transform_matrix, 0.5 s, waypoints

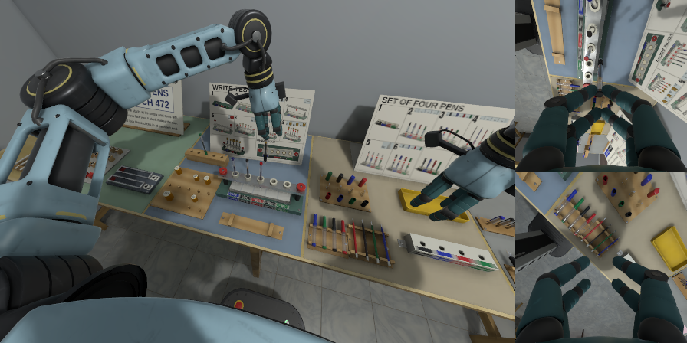R 391 -279 258, 0 0 -100, 76 -65 0, 30, tips 19 -23 131, 19 23 131, -19 24 131, -19 -23 131. L 513 80 276, 5 -25 -97, 99 17 1, 4, tips 19 8 131, 19 -12 131, -19 -5 130, -19 6 130. Base. Head 15 50. Camera 128 19 568, 62 17 -77, 26 -97 0
right matrix: 0.648 0.761 0.001 0.391 0.761 -0.648 -0.001 -0.279 0.000 0.001 -1.000 0.258; gripper: 0.030; thumb: 0.019 -0.023 0.131; index: 0.019 0.023 0.131; middle: -0.019 0.024 0.131; ring: -0.019 -0.023 0.131
left matrix: -0.159 0.986 0.048 0.513 0.953 0.166 -0.253 0.080 -0.257 0.006 -0.966 0.276; gripper: 0.004; thumb: 0.019 0.008 0.131; index: 0.019 -0.012 0.131; middle: -0.019 -0.005 0.130; ring: -0.019 0.006 0.130
base: 0.000 0.000 0.000
head: 0.263 0.871

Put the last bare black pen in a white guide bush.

right matrix: 0.648 0.761 0.001 0.391 0.762 -0.648 -0.001 -0.279 0.000 0.002 -1.000 0.258; thumb: 0.019 -0.023 0.132; index: 0.019 0.024 0.131; middle: -0.019 0.023 0.131
left matrix: -0.165 0.985 0.049 0.482 0.950 0.172 -0.260 0.039 -0.264 0.004 -0.964 0.253; gripper: 0.000; thumb: 0.019 -0.001 0.127; index: 0.019 0.002 0.125; middle: -0.019 0.005 0.125; ring: -0.019 -0.005 0.125
head: 0.263 0.870
